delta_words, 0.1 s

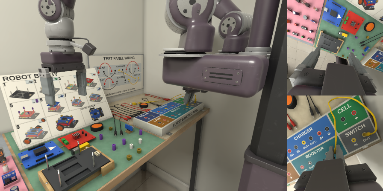R 259 280 873, -17 94 28, 87 1 50, 10. L -221 125 437, -1 100 0, 47 0 88, 94. Base. Camera 358, 0 27 96, 100 -1 0

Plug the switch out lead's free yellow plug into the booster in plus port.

R down 4 near 1 close 9 L right 0 B500500500
